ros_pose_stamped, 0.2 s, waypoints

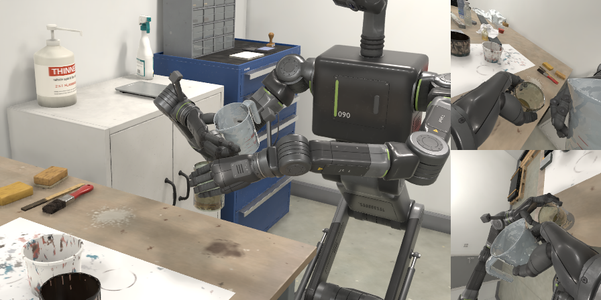R 462 -187 227, -35 94 -4, 84 29 -46, 80, tips 15 0 124, 20 100 126, 3 89 125, -13 90 122, -28 94 107. L 566 -198 149, -42 -73 -53, -87 50 0, 66, tips 15 -10 125, 20 -92 127, 4 -90 125, -13 -89 121, -27 -90 109. Camera 1639 447 658, -82 -46 -33, -50 86 3
right_pose: {position: {x: 0.4623, y: -0.1874, z: 0.2267}, orientation: {x: -0.540, y: -0.476, z: -0.248, w: 0.648}}
right_gripper: {position: 0.0798}
right_thumb: {thumb_x: 0.0153, thumb_y: -0.0002, thumb_z: 0.1244}
right_index: {index_x: 0.0199, index_y: 0.0997, index_z: 0.1261}
right_middle: {middle_x: 0.0034, middle_y: 0.0894, middle_z: 0.1254}
right_ring: {ring_x: -0.0126, ring_y: 0.0901, ring_z: 0.1217}
right_little: {little_x: -0.0276, little_y: 0.0937, little_z: 0.1070}
left_pose: {position: {x: 0.5659, y: -0.1979, z: 0.1493}, orientation: {x: 0.437, y: -0.758, z: 0.243, w: 0.419}}
left_gripper: {position: 0.0662}
left_thumb: {thumb_x: 0.0153, thumb_y: -0.0099, thumb_z: 0.1247}
left_index: {index_x: 0.0205, index_y: -0.0917, index_z: 0.1273}
left_middle: {middle_x: 0.0037, middle_y: -0.0904, middle_z: 0.1252}
left_ring: {ring_x: -0.0128, ring_y: -0.0890, ring_z: 0.1215}
left_little: {little_x: -0.0274, little_y: -0.0897, little_z: 0.1089}

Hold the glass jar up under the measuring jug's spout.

right_pose: {position: {x: 0.4690, y: -0.1803, z: 0.2322}, orientation: {x: -0.542, y: -0.448, z: -0.233, w: 0.672}}
right_gripper: {position: 0.0650}
right_thumb: {thumb_x: 0.0210, thumb_y: 0.0490, thumb_z: 0.1162}
right_index: {index_x: 0.0196, index_y: 0.0822, index_z: 0.1293}
right_middle: {middle_x: 0.0041, middle_y: 0.0772, middle_z: 0.1234}
right_ring: {ring_x: -0.0125, ring_y: 0.0931, ring_z: 0.1217}
left_pose: {position: {x: 0.5659, y: -0.1976, z: 0.1499}, orientation: {x: 0.437, y: -0.758, z: 0.243, w: 0.419}}
left_gripper: {position: 0.0512}
left_thumb: {thumb_x: 0.0168, thumb_y: -0.0530, thumb_z: 0.1137}
left_index: {index_x: 0.0210, index_y: -0.0772, index_z: 0.1283}
left_middle: {middle_x: 0.0040, middle_y: -0.0701, middle_z: 0.1224}
left_ring: {ring_x: -0.0127, ring_y: -0.0831, ring_z: 0.1214}
